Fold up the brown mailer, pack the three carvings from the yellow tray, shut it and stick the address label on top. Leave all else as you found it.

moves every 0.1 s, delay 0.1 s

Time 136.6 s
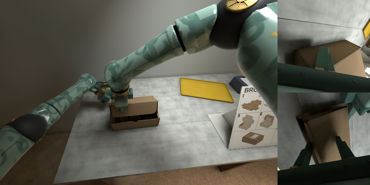C546 R484609324498598519488481597057e544515302 L477631353570571504570430511000e418580282 E494546

R501513498505500500500e499509503
R501513498503500500500
R500510499
hold
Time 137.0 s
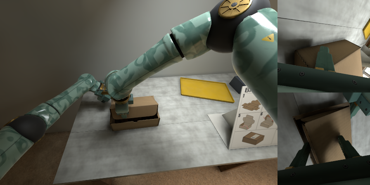C546 R484614324497597526488474596070e543517302 L477631353570571504570430511000e418580282 E494546

hold
hold
R502503494500500500506
R505505487500500500512
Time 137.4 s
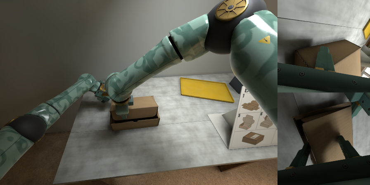C546 R484615323497596526488474596070e543517302 L477631353570571504570430511000e418580282 E494546

R506505483
R505506484499501500503
R504512486
R503516490e501515505
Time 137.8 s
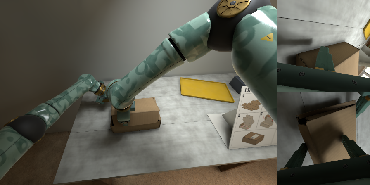C546 R486617317497596527489473596086e542516302 L477631352570571503570430511000e418580282 E494546

R502517493e504519507
R501515495e503518506
R501514497499500500500e500515504
R500513498e497511502
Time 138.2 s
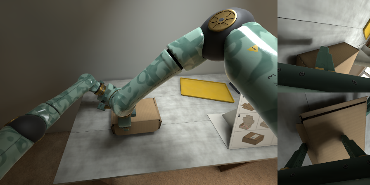C546 R486623315497596527489473596086e543522304 L477631352570571503570430511000e418580282 E494546

R500509499
hold
hold
R500501500
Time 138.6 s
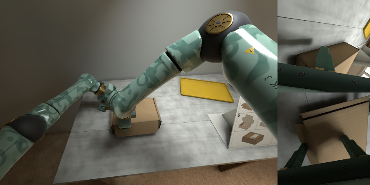C546 R486624315497596528489472595087e542523304 L477631353570571503570430511000e418580282 E494546

R500493501498500500497
R500486502498500500500
R500482502498500500495
R500481501497500500500
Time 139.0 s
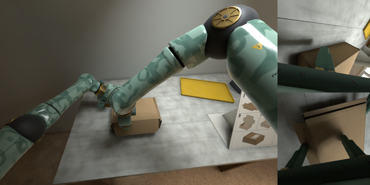C546 R486620315497597526489474596080e544521303 L477631352570571503570430511000e418580281 E494546

R500481503496500499495
R500481504495500499500
R500481504495500500496
R499481505495500500500
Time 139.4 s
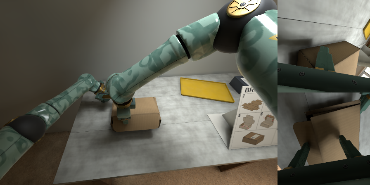C546 R486612317498598519489481597071e547517303 L477631352570571503570430511000e418580282 E494546

R499482505495499499495
R499482505495500499500
R500483505496500499500
R500490503498500500500
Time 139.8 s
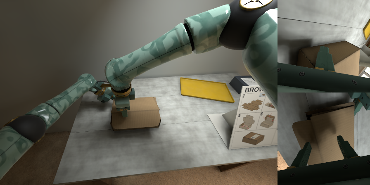C546 R486604319498599512488488599066e550516303 L477631352570571503570430511000e418580282 E494546

hold
hold
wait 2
R501500491507501500510
R502501481514502501523
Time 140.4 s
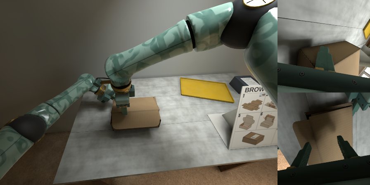C546 R486603320498599511488489599066e551515303 L477631352570571503570430511000e418580282 E494546

R502501474518502502500
R502503473519502502507
R503508479520502501500
R503513486521502501504e464500487
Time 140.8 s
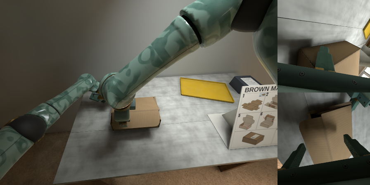C546 R487604310497594535492465593096e543505297 L477631352570571503570430511000e418580282 E494546

R501514490520501502500e470514496
R499512495517500502500e476519500
R499509505510500501500e491520506
R499506514504500501500e508520513
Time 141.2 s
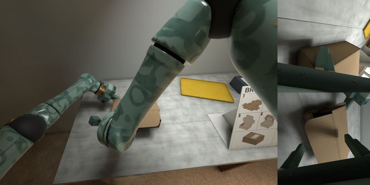C546 R487609306495579561494439579100e530508293 L477631352570571503570430511000e418580282 E494546

R500498516502500501500e517514514
R500491513501500500500e519510512
R500485508e516500506
R500481505
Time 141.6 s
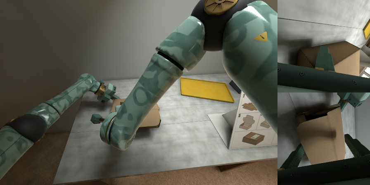C546 R487609312495577564494436576100e535514299 L477631352570571503570430511000e418580281 E494546

R500480505
R499480506
R499481506
R500481504500500500492
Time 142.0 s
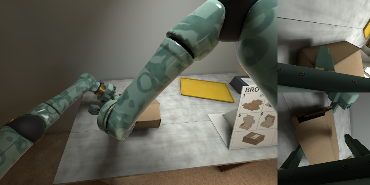C546 R487600315495577564494436576100e540509298 L477631352570571503570430511000e418580281 E494546

R501482494499500500500
R501485484496500500484
R501489488489500499500
R501494498481500498491
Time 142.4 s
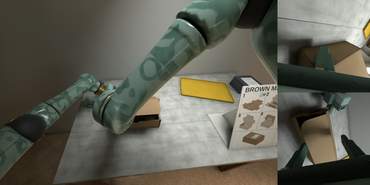C546 R487593312495578562494438578084e543504296 L477631352570571503570430511000e418580281 E494546

R500503508476501498500
R499510514475500498493
R499515517477500499500
R499518516480500499496
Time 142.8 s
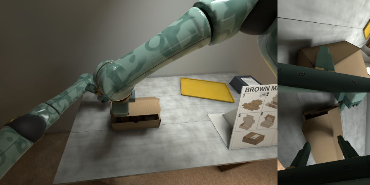C546 R487594315498594533493467594068e553509301 L477631352570571503570430511000e418580281 E494546

R500521512486500499500
R500521507493500500500
R500519508499500500500
R500515510503500500500
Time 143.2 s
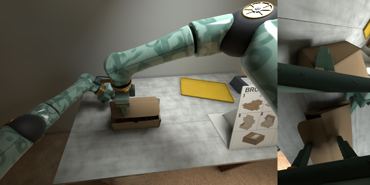C546 R486602320499599511493489599064e554521305 L477631352570571503570430511000e418580281 E494546

R500509506
R500503503502500500497
hold
hold
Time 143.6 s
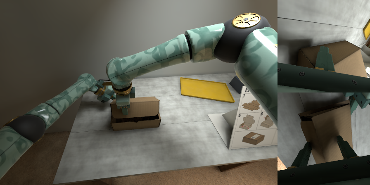C546 R486606323499599513492487599062e554524306 L477631352570571503570430511000e418580282 E494546

hold
hold
R500505499504500500490
R500510499506499501500
R499512497506499501500
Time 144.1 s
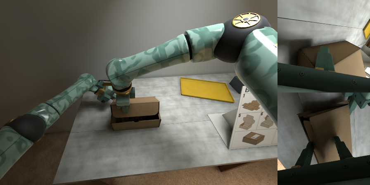C546 R486607323499599516492484598052e553524306 L477631352570571503570430511000e418580282 E494546

R500513497505500500500
R500513496504500500500
R500513495503500501504
R500513495502500501500
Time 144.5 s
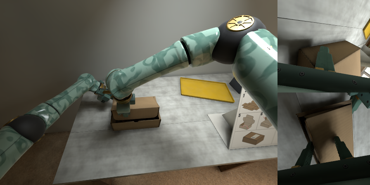C546 R486612321498597524492476597052e552526306 L477630353570571503570430511000e418580282 E494546

R500512496
R500508497
R500504499
hold
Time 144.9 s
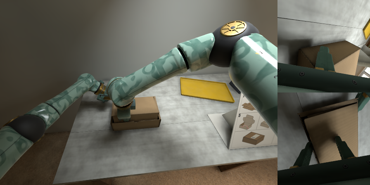C546 R486616320497597526492474596057e551528307 L477630352570571503570430511000e418580282 E494546

hold
hold
hold
R500504495500500500517
R501507490500500500523
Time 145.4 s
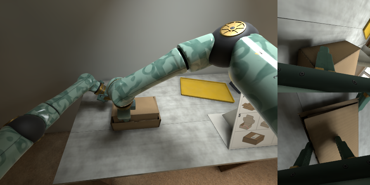C546 R486617319497597526492474596063e551528307 L477630352570571503570430511000e418580282 E494546

R501510489
R500512491
R500513494
R500512497
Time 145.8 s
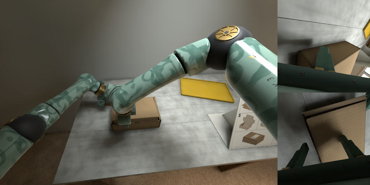C546 R486621316497596526492474596080e550530307 L477631352570571503570430511000e418580282 E494546

R500511498
R500510498
R500506499
hold
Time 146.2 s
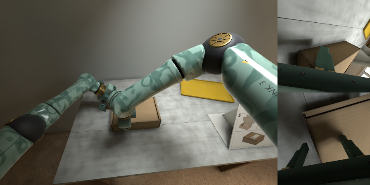C546 R486625315497596527492473596081e549533307 L477631352570571503570430511000e418580282 E494546

hold
R501488498 L496494502
R502473498498501500497 L491488504
R508461501497504504500 L488483505
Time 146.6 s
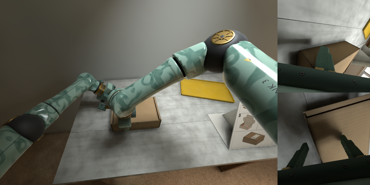C546 R487622315497596526492474596080e549531307 L476629353570571503570430511000e417579281 E494546

R516457504495508508495 L486482504
R528458512492515514500 L483480501
R538461517490520519496 L479480497
R543461520489522522500 L476482492
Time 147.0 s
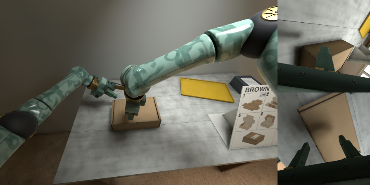C546 R496604318486597519512483598070e566522306 L469621354570571504570430511000e413576282 E494546

R544460521488523523495 L474483489
R544459521488523523500 L473483488
R543459521488523522496 L474483488500500500510
R544460522488523522500 L474484486500500503506
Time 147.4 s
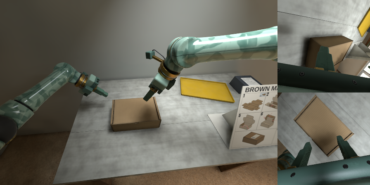C546 R514587328459590512546509588061e600523296 L457614350570571504571430511000e403574277 E494546

R544460523489523523496 L474485485499501506508
R544463522489523523500e538511465 L477487484499501510500e480483491
R544467520488524523496e532510466 L481490484499501514500
R543472519488524523500 L483493484499501517500
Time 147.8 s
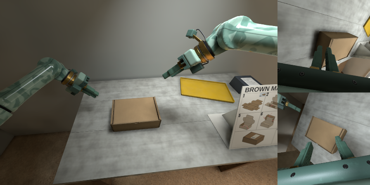C546 R533571338435575516565542563053e620528281 L447608343561579503578439511006e393569272 E494546

R542477518488523523500 L484494484499501519512
R541481517488523524500 L483493484499502520500
R540484515489523523495 L482492483499502521505
R541487514489524523500 L483492483499501520500
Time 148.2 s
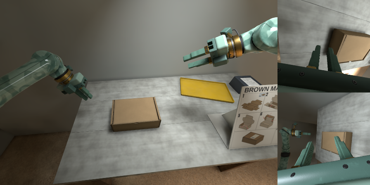C546 R551562346421553530561574529048e630534268 L439606336536593501593464509023e387562270 E494546

R541488513488523523500 L485492484500501519503
R540489513489523522500 L487493486499501517500
R538491513490522521496 L489494488499501514500
R531493510491518518500 L491495491499501511500
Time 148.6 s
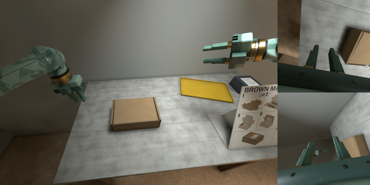C546 R569557352421533551537593496044e636539257 L433603330510600501599490508026e385555270 E494546

R523494507494513513500 L493495493499501508500
R513496504497507507500 L496497496500500505500
L498499499500500502503
hold
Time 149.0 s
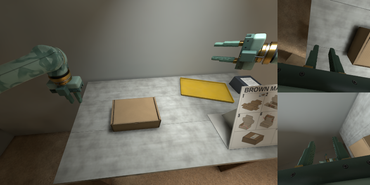C546 R577555355425526561519597483044e637541251 L430602327499600501600501508026e385552270 E494546

hold
hold
L500500499
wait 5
R499499499 L500500499
hold
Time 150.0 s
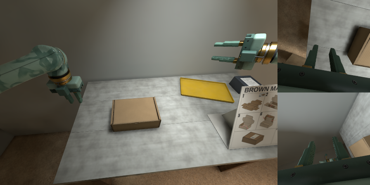C546 R577555355425526561520597484044e637541251 L430602327500600500600500508029e385551270 E494546

hold
hold
B500499500
B500496500
L501499499 B500491500
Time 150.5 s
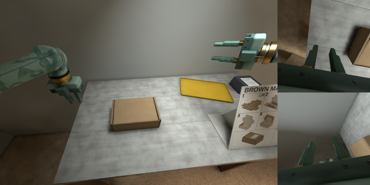C546 R577555355425526561520597484044e638541251 L430602327500600500600500508029e385552270 E494546

R501500500 B499485500
B499479500
B499475499
B499471499
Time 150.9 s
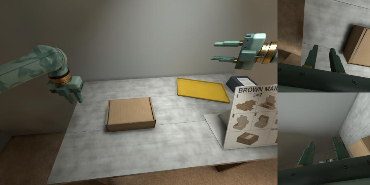C546 R577555355425526562520597484044e636541251 L431602327500600500600500508029e383552270 E494546

B499466500
B499461500
B498458499
B498455499
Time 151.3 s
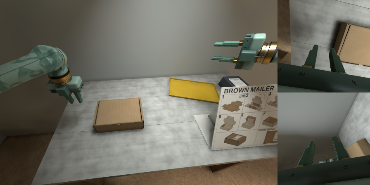C546 R577555355425526562520597484044e635541251 L431602327500600500600500508029e383551270 E494546

B499451499
B498448499
B498446499
B498445499
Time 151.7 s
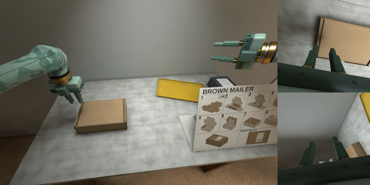C546 R577555355425526561520597483044e634540251 L431602327500600500600500508029e382551270 E494546

B498443499
B498442499
B498442499
B498442499
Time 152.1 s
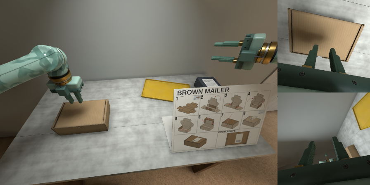C546 R577555355425526561520597484044e634541251 L431602327500600500600500508029e381551270 E494546

B498442499
B498443499
B498445499
B498447499
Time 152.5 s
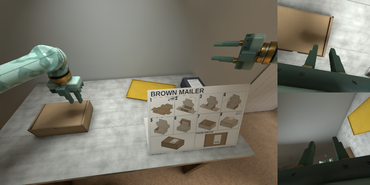C546 R577555355425526561520597484044e634541251 L431602327500600500600500508029e382551270 E494546

B498449499
B498452499
B498455499
B499459499
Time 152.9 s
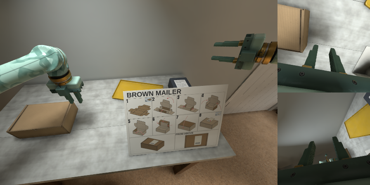C546 R577555355425526561520597484044e635541251 L430602327500600500600500508029e382551270 E494546

B499463499
B499467500
B499471500
B499476499
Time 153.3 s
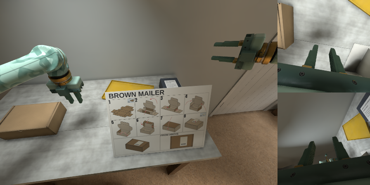C546 R577555355425526561520597484044e636541251 L430602327499600500600501508029e383551270 E494546

B499481500
B500486500
B500492500
hold
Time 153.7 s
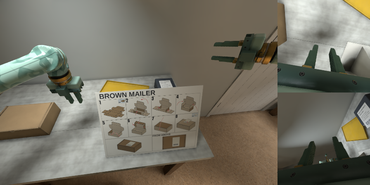C546 R577555355425525561520597484044e637541251 L430602327499600500600501508029e384551270 E494546

hold
hold
hold
hold
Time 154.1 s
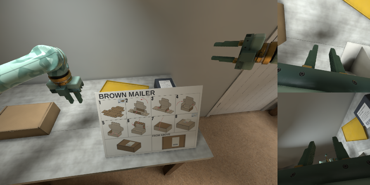C546 R577555355425526561520597484044e638541251 L431602327500600500600500508029e385551270 E494546

R500507500
R498514501
R498517502
R499516502501500501500e500510503
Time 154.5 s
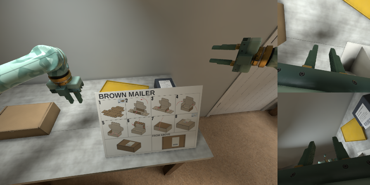C546 R576559356425526561520597484044e637541252 L431602327500600500600500508029e385551270 E494546

R499518502e498516502
R499524502e497521504
R499527503501500501500e497522504
R499528503e497521503
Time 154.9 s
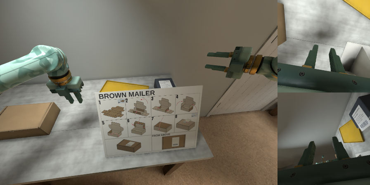C546 R576567357425524562518597485044e637547253 L431602327500600500600500508029e385552270 E494546

R499529503501500501500e496521504
R497539504501500501500e493529505
R496552506501500502500e487544506
R494557507502500502500e481555505
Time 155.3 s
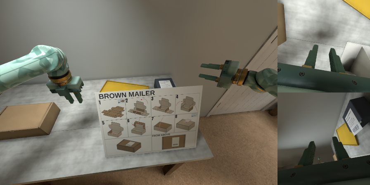C546 R575584359424522562517598486044e635557255 L431602327500600500600500508029e385552270 E494546

R492556507502500502500e474558504
R486550506502499502500e468556504
R481543506502499502500e465550505
R479538506501499502500e464542506
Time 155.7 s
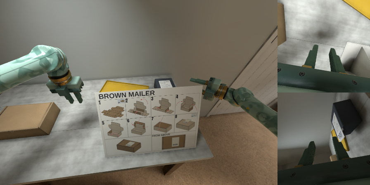C546 R570607361423517561513599490044e624582257 L431602327500600500600500508029e385551270 E494546

R481531505501499502500e466532506
R488518502501499501500e479518504
R495506500
hold
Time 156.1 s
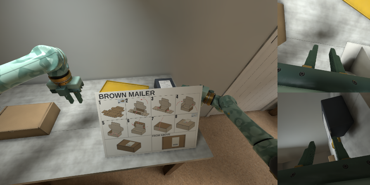C546 R563618363421514560511599492044e610596259 L431602327500600500600500508029e385551270 E494546

hold
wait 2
R501499500
R502499500
hold
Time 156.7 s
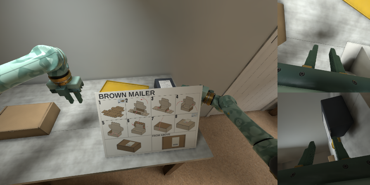C546 R564617363421514560511599492044e610596259 L431602327500600500600500508029e385551270 E494546

hold
hold
R490506500501501502497
R481512501502501503494
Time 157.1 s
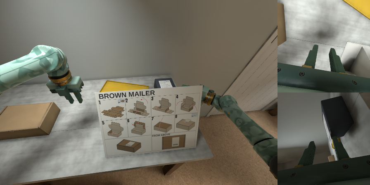C546 R564618363421514560511599492042e610596259 L431602327500600500600500508029e385552270 E494546

R478513503502501503500
R479509505502502503500
R481506506502502502500
R483503506
